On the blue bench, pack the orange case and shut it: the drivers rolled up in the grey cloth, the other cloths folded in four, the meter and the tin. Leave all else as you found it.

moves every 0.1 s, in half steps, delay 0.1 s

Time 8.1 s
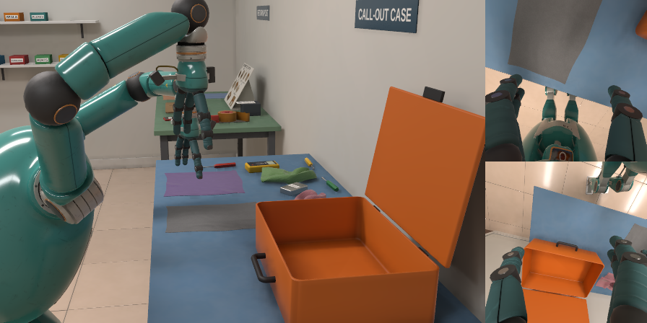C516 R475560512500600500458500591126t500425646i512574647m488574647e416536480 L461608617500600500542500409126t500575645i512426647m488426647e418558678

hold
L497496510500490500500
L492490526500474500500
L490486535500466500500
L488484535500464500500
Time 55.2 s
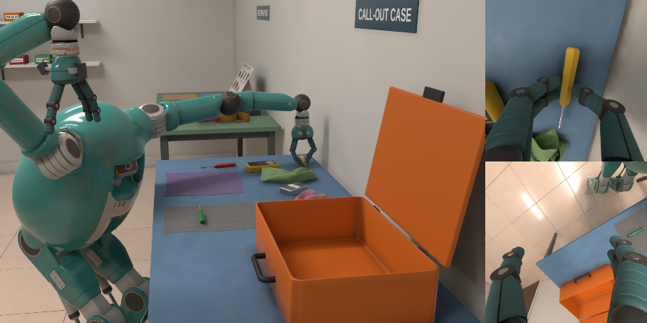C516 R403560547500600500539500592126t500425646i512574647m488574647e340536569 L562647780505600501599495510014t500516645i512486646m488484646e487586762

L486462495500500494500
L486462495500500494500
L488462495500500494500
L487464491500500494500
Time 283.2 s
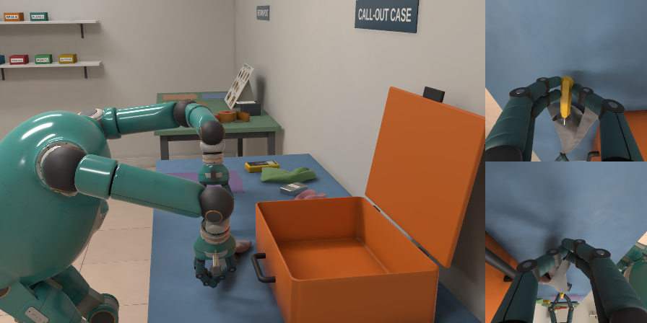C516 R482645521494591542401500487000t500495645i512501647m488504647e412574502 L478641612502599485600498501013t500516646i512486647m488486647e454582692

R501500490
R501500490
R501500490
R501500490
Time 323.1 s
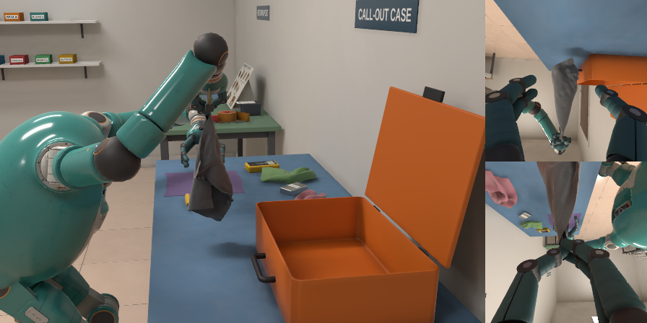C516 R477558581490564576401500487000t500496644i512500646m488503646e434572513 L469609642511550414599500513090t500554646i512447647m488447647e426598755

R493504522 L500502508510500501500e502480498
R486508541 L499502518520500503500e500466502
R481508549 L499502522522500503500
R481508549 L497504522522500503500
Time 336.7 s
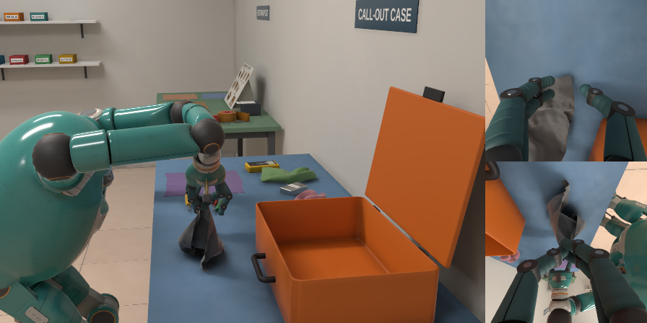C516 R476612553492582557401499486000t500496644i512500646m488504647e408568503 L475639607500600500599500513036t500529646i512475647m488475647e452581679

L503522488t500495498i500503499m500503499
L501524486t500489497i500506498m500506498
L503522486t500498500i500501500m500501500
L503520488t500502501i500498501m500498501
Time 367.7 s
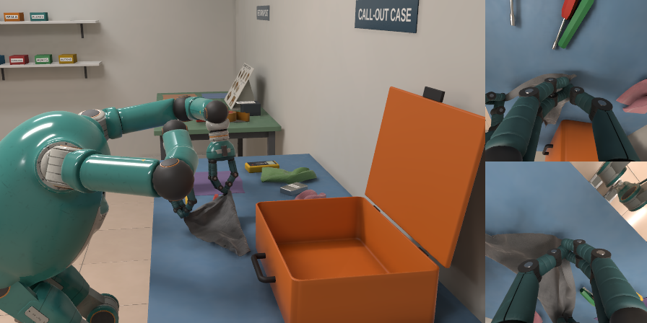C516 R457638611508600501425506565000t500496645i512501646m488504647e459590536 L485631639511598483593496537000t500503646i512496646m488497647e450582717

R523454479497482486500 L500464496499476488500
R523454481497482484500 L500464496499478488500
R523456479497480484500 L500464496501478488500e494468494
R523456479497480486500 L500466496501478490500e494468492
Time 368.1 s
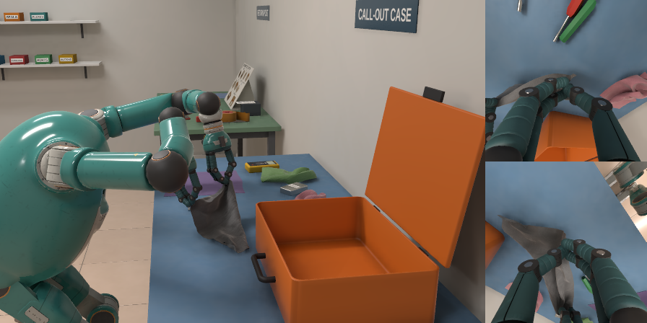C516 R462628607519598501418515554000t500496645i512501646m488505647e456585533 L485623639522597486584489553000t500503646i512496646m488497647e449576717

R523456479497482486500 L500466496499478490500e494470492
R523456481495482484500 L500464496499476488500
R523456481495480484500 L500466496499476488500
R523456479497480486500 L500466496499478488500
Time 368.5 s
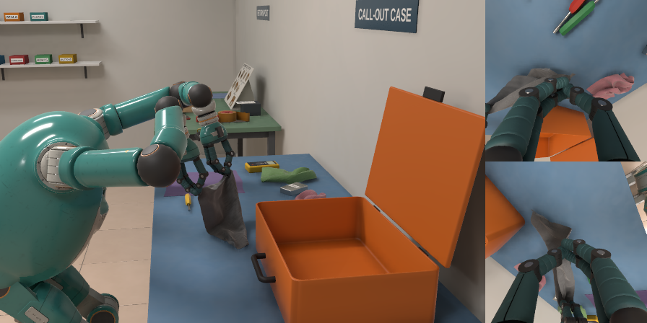C516 R468618602530595502413527541000t500497645i512501646m488505647e453580528 L486615638532594491572482567000t500503646i512496646m488497647e447569715

R523456479497482486500 L502464496501478488500
R523456481497482484500 L502464496501478488500
R527458488497484486500e481482485 L504464496497480488500
R530462494495488488500 L510464499495482490500
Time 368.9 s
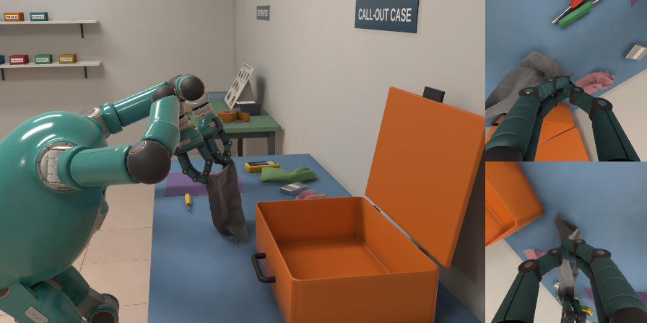C516 R473608598541591505412538528000t500497645i512501646m488505647e448577524 L486607637542591496558476578000t500503646i512496646m488497647e446564712

R532464496495490488500 L512462499495484490500
R532464496495490488500 L512462499495484488500
R532462496495490488500 L512462499495484488500
R532462496493490488500 L512462499493486490500
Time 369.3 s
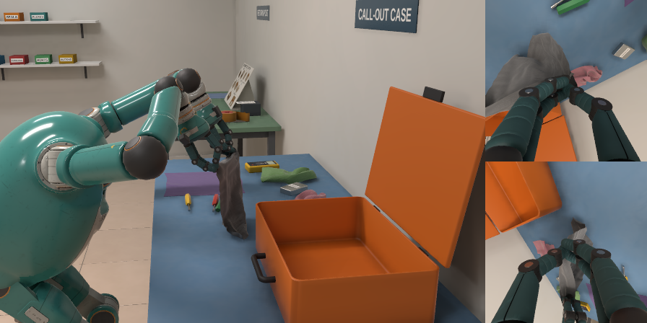C516 R480599597548587505414547518000t500497645i512501646m488505647e447574523 L489599637550587499545475586000t500503646i512496646m488497647e445560710

R532462496493490488500 L512464499493486490500
R532464498495490488500 L512464499495484488500
R532462496495488488500 L510462497495484488500
R530462496495488488500 L510462497493484490500i500519490
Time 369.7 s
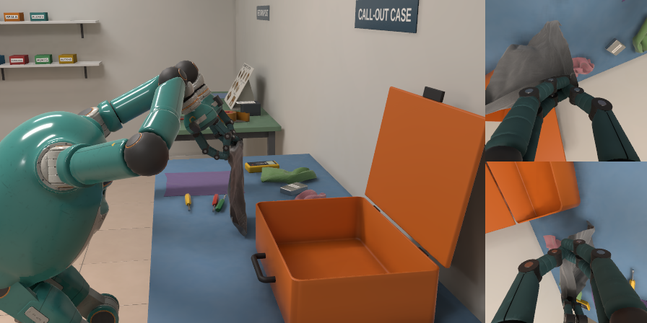C516 R488591596556583505417555510000t500497645i512501646m488505647e447573525 L492590637557582501533476591000t500503646i512497646m488497647e444556708

R530462496495490486500 L512462499493484490500
R532464496495490486500t500524485 L512464499495484488500
R532464496495490488500 L512462499495484488500
R532462496495490488500 L512462499495484490500
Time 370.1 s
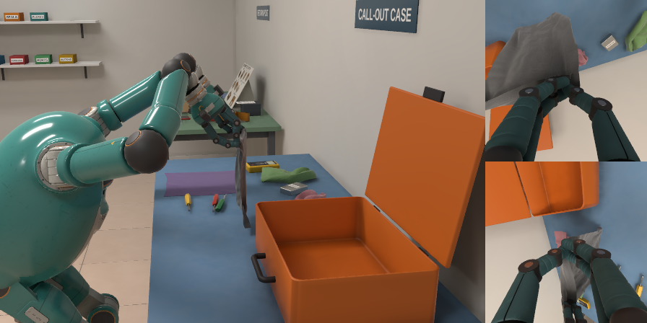C516 R495582595563577507423563500000t500497645i512501646m488505647e447572525 L494582636564577504520478596000t500502645i512499645m488497647e442552706

R532462496495490488500 L512464499495484490500i500512493
R530466496495490488500 L512466499495486488500
R518480497496494492500 L508480498496492492500
hold
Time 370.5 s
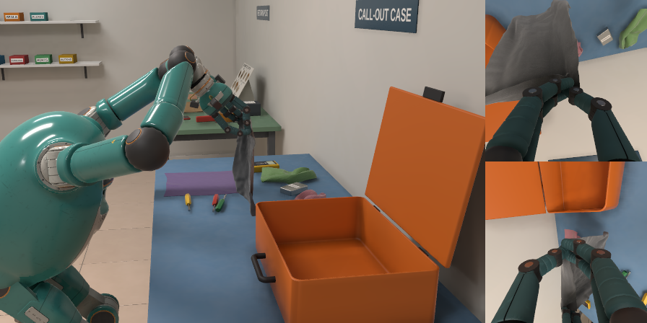C516 R502574594569572509429570492000t500497645i512501646m488505647e448570526 L497574636569572509506482598000t500501645i512503643m488497647e441549702

hold
R500500500
hold
hold
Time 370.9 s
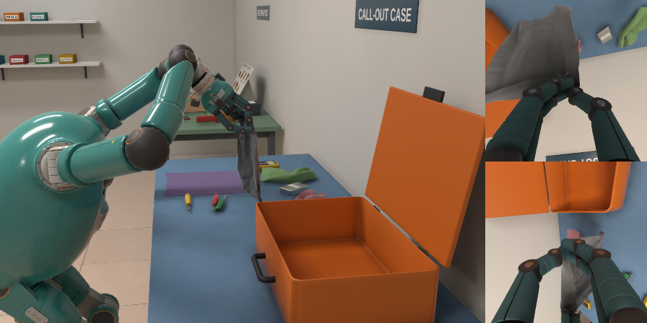C516 R503573594570571509430571491000t500497645i512501646m488505647e448570526 L498573636570571509505482598000t500501645i512503643m488497647e441549702

hold
hold
hold
hold
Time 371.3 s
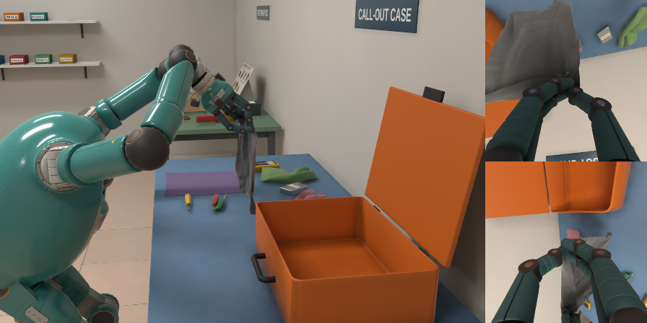C516 R503573594570571509430571491000t500497645i512501646m488505647e448570526 L498573636570571509505482598000t500501645i512503643m488497647e441549702

hold
hold
hold
hold
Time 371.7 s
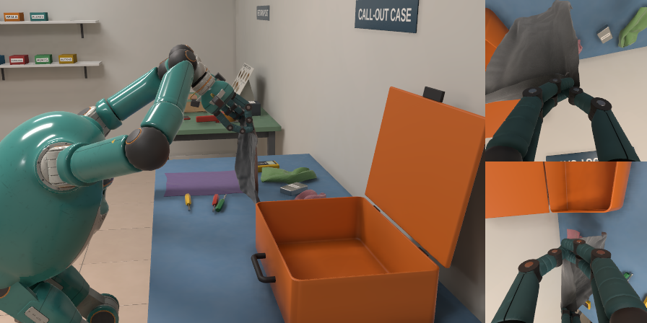C516 R503573594570571509430571491000t500497645i512501646m488505647e448570526 L498573636570571509505482598000t500501645i512503643m488497647e441549702

hold
hold
hold
hold
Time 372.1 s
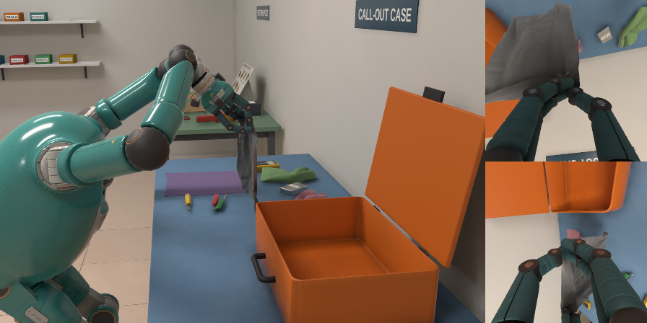C516 R503573594570571509430571491000t500497645i512501646m488505647e448570526 L498573636570571509505482598000t500501645i512503643m488497647e441549702

hold
hold
hold
hold
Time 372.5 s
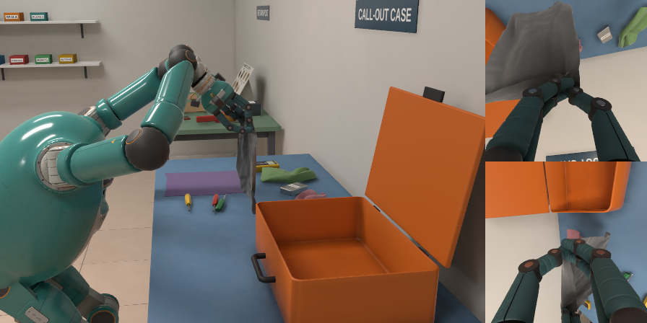C516 R503573594570571509430571491000t500497645i512501646m488505647e448570526 L498573636570571509505482598000t500501645i512503643m488497647e441549702

hold
hold
hold
hold
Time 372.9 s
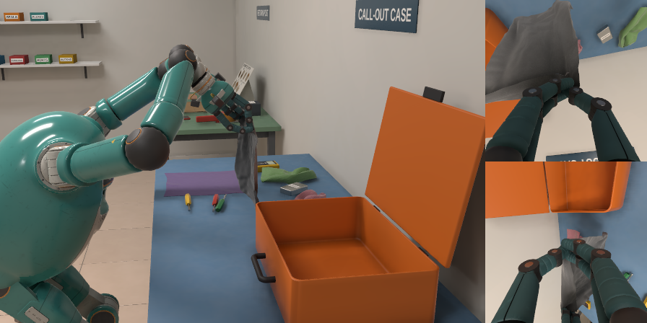C516 R503573594570571509430571491000t500497645i512501646m488505647e448570526 L498573636570571509505482598000t500501645i512503643m488497647e441549702

hold
R516502503 L516502505
R530504506 L530504508
R536506508 L537506510
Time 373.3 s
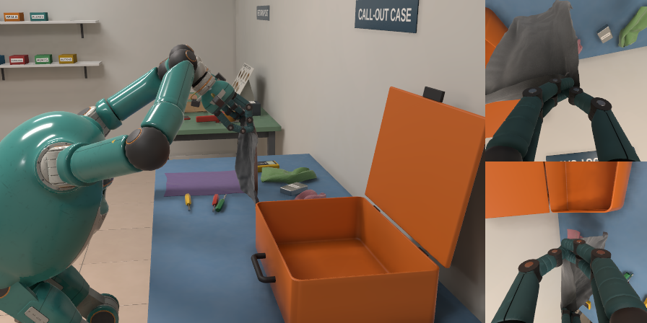C516 R504573594570571509430571491000t500497644i512501646m488505647e448571526 L499573636570571509505482598000t500501645i512503643m488497647e441549702

R536504508e509500513 L535506510e504504500
R536504508 L535506510e502502500
R536504508 L535504510
R536504508 L535506510
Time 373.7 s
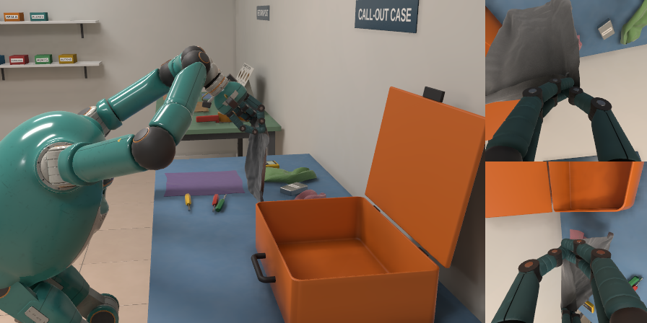C516 R512575596570571509430570491000t500497644i512501646m488505647e451571530 L507574638570571509505482598000t500501645i512503643m488497647e442550702

R534506508500498500500 L534508508
R520514503500498502500 L518516505500500502500
R504524500502496504500 L502524502500500506500
R496528498504496506500 L496528500500500508500
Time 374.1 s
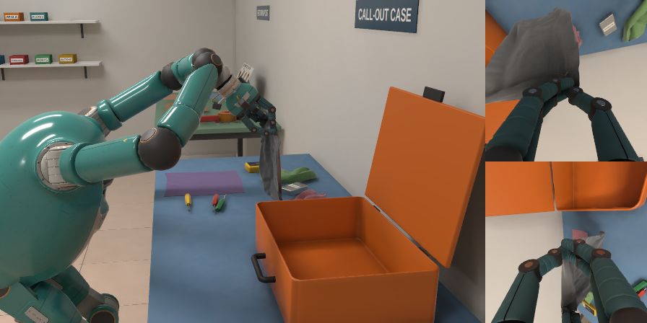C516 R519577598569572509429570490000t500497644i512501646m488505647e453572532 L513576640569572509505482598000t500501645i512503643m488497647e443553701

R496530498502498508500 L496530498498500508500
R496530498502498508500 L498530500498500506500
R496530500502496508500 L496528502500500506500
R488526497504496508500 L488526499500500508500
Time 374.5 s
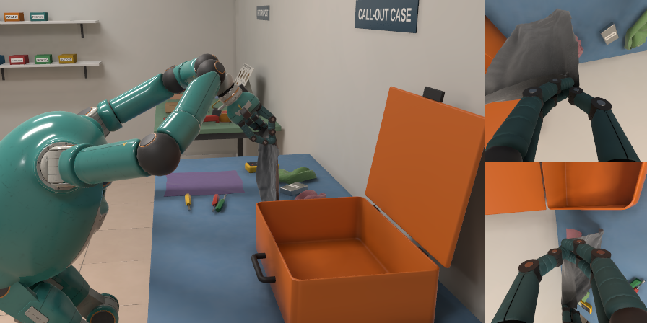C516 R518583598565575512425566490000t500497644i512501646m488505647e453575530 L512583640565575508507483598000t500501645i512503643m488497647e445555702

R478526497501498510500 L478526497499500510500
R474524496501498510500 L474524496499500510500
R476524497502498508500 L476524497498500508500
R476526495502498508500 L476526497498500508500
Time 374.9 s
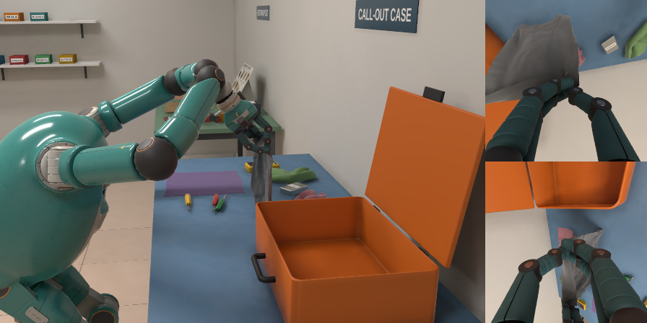C516 R514589597559579515421561489000t500497644i512501646m488505647e451577528 L508589639560580508508484598000t500501645i512503643m488496647e446557703

R476526497501498510500 L476524497500500508500
R476524497501498510500 L476524497500500508500
R476524497501498510500 L476524499499500510500
R476526497501498510500 L476526499499500510500
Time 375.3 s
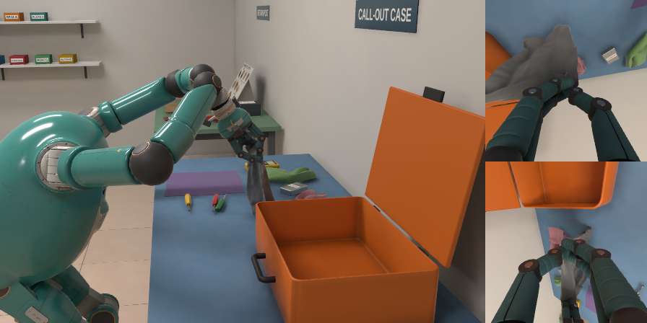C516 R508595596554583516418556489000t500497644i512501646m488505647e449578525 L503594638555583507509486599000t500501645i512503643m488496647e446559704

R476524497502498508500 L476526497499500510500
R474524496502498508500 L476524497499500510500
R476524497499500510500 L474524496498500508500
R476524497499498510500 L476526497498500508500
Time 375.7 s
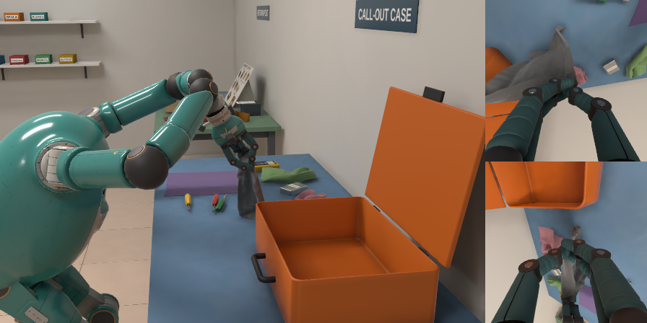C516 R503600595548586518414550489000t500497645i512501646m488505647e447580522 L497600638549587507510487599000t500501645i512503643m488496647e447561705

R476526497502498508500 L476526497499500510500
R476526497502498508500 L474524494499500510500
R476524497501498510500e487498487 L476524495500500508500
R474526496501498510500 L476526499499500510500
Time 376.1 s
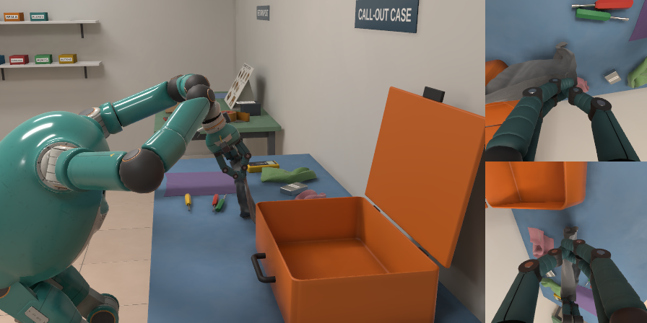C516 R497606595542589519411545488000t500497645i512501646m488505647e445581520 L492606637543590506510489599000t500501645i512503643m488496647e448564706

R474526496501500510500 L474526498499500510500
R474526496501500512500 L474524496497500510500
R474524496501500512500 L472526496497500510500
R474526496499498510500 L474526496499500512500
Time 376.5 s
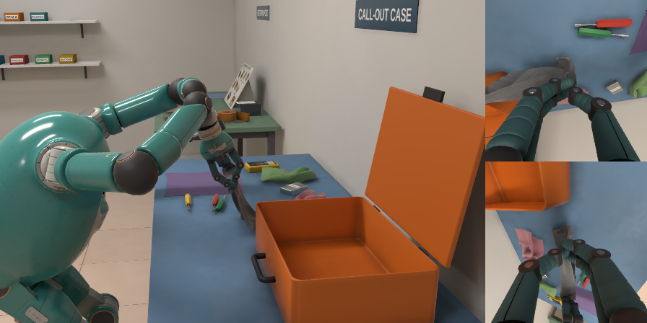C516 R492612594535592520408538488000t500497645i512501646m488505647e442581517 L486611636537593505511491599000t500501645i512503643m488496647e449566706

R474526496499498510500 L474526496499500512500
R472526496501500510500 L474526496499500510500e502506500
R474526496501500510500 L474526496499500510500
R474526496501498512500 L474526496497500510500
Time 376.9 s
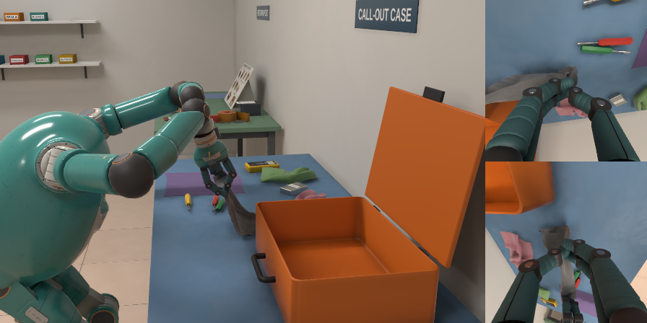C516 R485617593528594520406531488000t500497645i512500646m488504647e440582515 L480617636529595504512492599000t500501645i512503643m488496647e449569707

R474526496501498512500 L474528496497500510500
R474526496499500510500 L474526496499500510500t500476484
R472526494499500510500 L472526494499500512500
R474526494501500510500 L474526496497500512500
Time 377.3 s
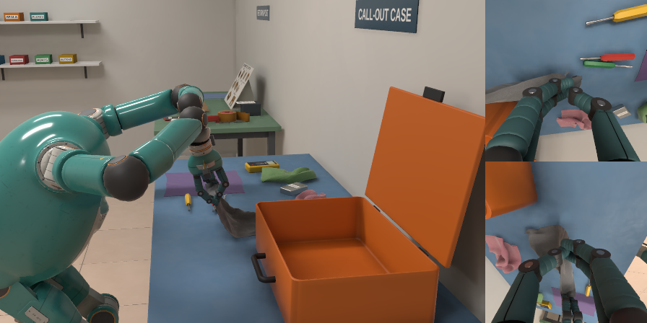C516 R479623592520596521404523487000t500497645i512500645m488504647e438583513 L474623635522597503512494599000t500501645i512503643m488496648e450572707

R474526496501498512500 L474526496497500510500
R474526498501498512500 L474526496499500510500
R474526496499500510500 L474526496499502510500e502508498
R474526496499500510500 L474526496499502510500e496482502
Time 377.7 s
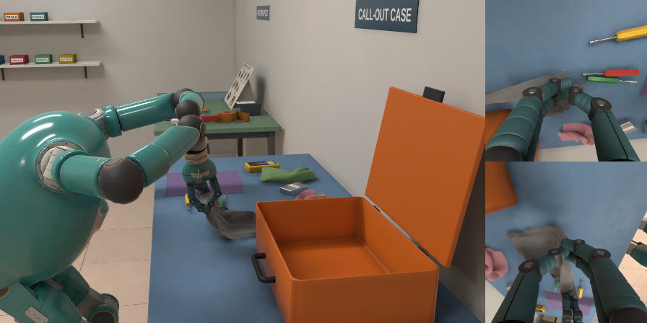C516 R473629592512597522402515487000t500497645i512500645m488504647e436584511 L468629634514599502512496599000t500500645i512503643m488496648e451576707

R472526496501500510500 L472526496497500510500e490460497
R472526496501500510500 L472522496497500510500e486450495
R472522496499500510500 L472522496499500510500e488460493
R474518496497500510500 L474518494499500510500e492472492
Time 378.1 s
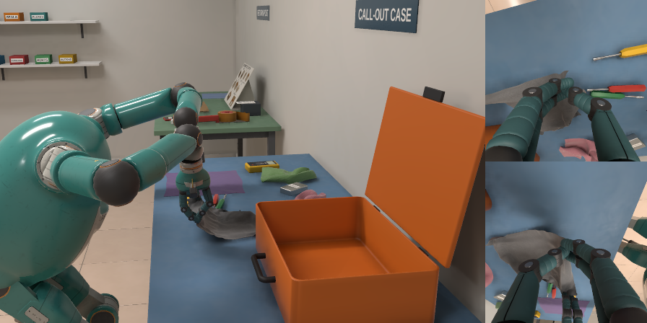C516 R467635591505598522401508487000t500497645i512500645m488504647e434584510 L461635633507600501513498599000t500500645i512503643m488496648e449569707

R472522496497498510500 L472522496497500510500e494480492
R472522496499498510500 L472522496498500508500e494482492
R472520496500500508500 L472520496500500508500e494482492
R470520496500500508500 L472520496499500510500e497488490
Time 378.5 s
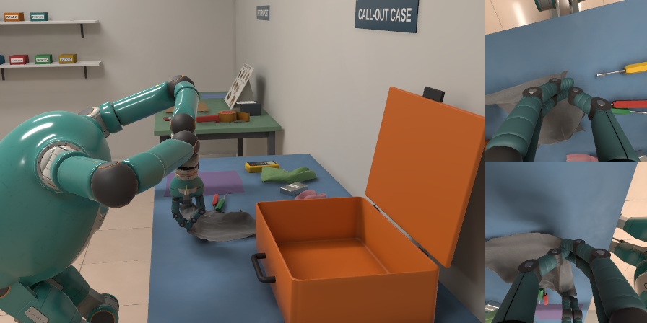C516 R461639590498598520401500486000t500497645i512500645m488504647e433585509 L455639632500600500513500599000t500500645i512503643m488496648e448563705

R472522496499500510500 L472520496497500510500e498494492
R472522496499500510500 L470522496497500510500e499494490
R472520496497500510500 L472520496499502510500e501498490
R474518494498500508500 L474518496500502508500e501498490
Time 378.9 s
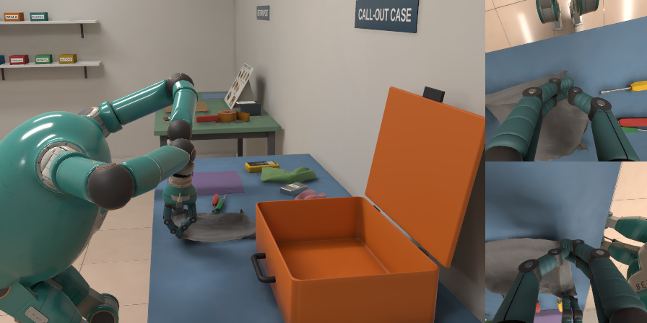C516 R454644589491598520401494486000t500497644i512499645m488504647e431585508 L449644631493600499512502599000t500500644i512503643m488496648e447561703

R474516496500500508500 L474516496498500508500e499494490
R474514496500500508500 L474514496500500508500e499494490
R476514497500500506500 L476514497500500506500e499494488
R486510499500500504500 L486510497m500523487
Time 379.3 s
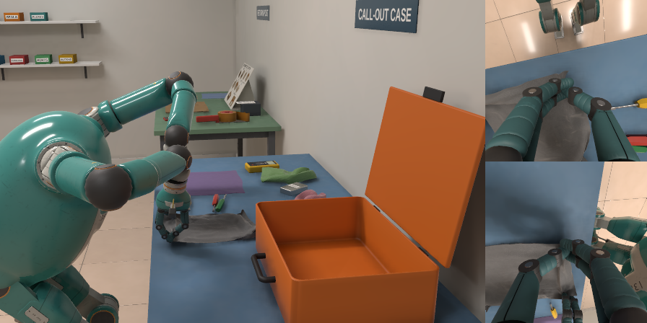C516 R448648588485597519402488487000t500497644i512499645m488504647e430586507 L443648631487599498513503599000t500500644i512503643m488496648e447560700

R496502500
hold
hold
hold
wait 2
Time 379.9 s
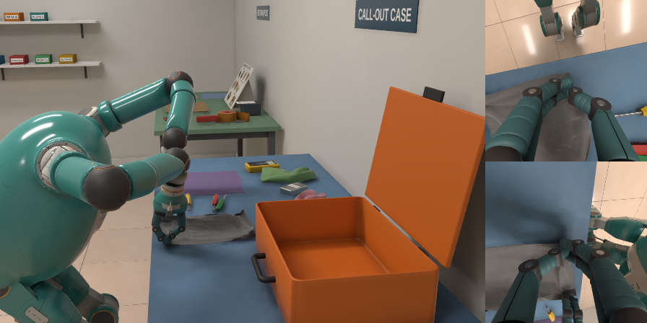C516 R447649588484597519402486487000t500497645i512499645m488504647e430586507 L441649630486599498512504599000t500500644i512503643m488496648e447560699

hold
L500500502
L500500504t500483489i500506496m500517490
L498498508t500503497i500490501m500499496
L497496510t500519500i500482502m500483498
L499492510t500526502i500476503m500479499
